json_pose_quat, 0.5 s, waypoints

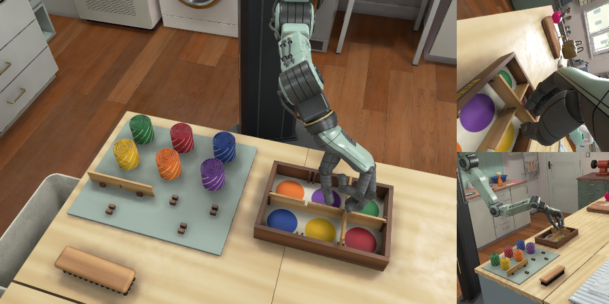R 741 -41 91, 46 -21 -87, 42 91 1, 22, tips 19 35 148, 30 77 150, 8 77 150, -14 48 79. Camera 1175 -313 801, -64 6 -76, 13 99 -3
{"arm": {"position": [0.741, -0.041, 0.091], "rotation": [0.254, 0.209, 0.943, -0.052], "gripper": 0.022, "thumb": [0.019, 0.035, 0.148], "index": [0.030, 0.077, 0.150], "middle": [0.008, 0.077, 0.150], "ring": [-0.014, 0.048, 0.079]}}

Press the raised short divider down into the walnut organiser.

{"arm": {"position": [0.741, -0.040, 0.059], "rotation": [0.254, 0.209, 0.943, -0.053], "index": [0.031, 0.076, 0.150], "middle": [0.007, 0.078, 0.150]}}
